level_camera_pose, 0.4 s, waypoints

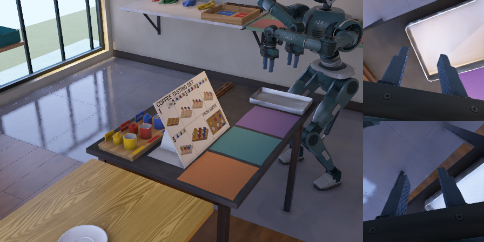R 627 854 2288, -1 100 1, 43 1 -90, 42. L 475 850 2212, 1 100 -1, 43 -1 -90, 43. Base. Camera 1007, 0 47 88, 100 0 0
R657714822499600501543501410042 L619713803501600499543499410043 B500500500

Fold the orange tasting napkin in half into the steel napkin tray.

B484568440
